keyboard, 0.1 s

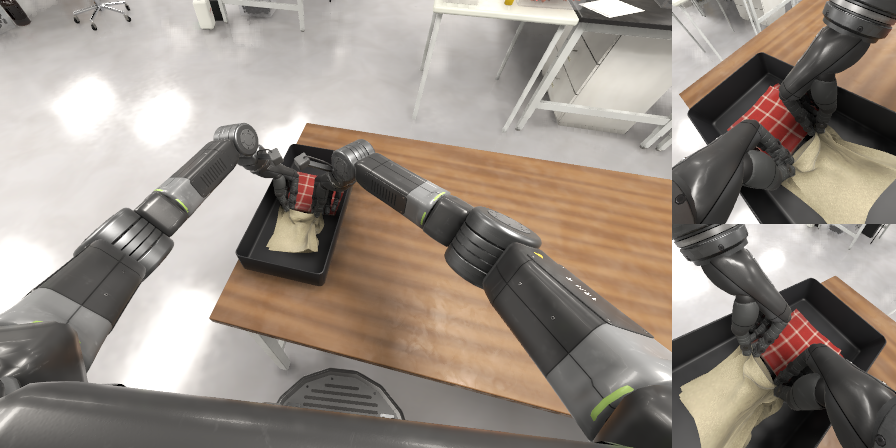R -49 612 474, -25 90 -35, -22 30 93, 0, tips 17 42 125, 22 56 127, 3 49 124, -12 49 119, -28 49 109. L -127 611 495, 6 90 -42, -62 -30 -73, 0, tips 16 -38 125, 21 -51 126, 6 -50 126, -12 -47 122, -28 -50 109. Base. Head 6 54. Camera 648, 0 82 58, 100 0 0

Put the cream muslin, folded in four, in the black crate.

R> r1 w1 thumb -1 -22 6 index 1 16 4 middle -1 10 2 ring 1 5 0 little 0 7 -1 L> thumb -2 20 6 index 1 -14 2 middle -1 -12 3 ring 0 -4 0 little 0 -6 -1
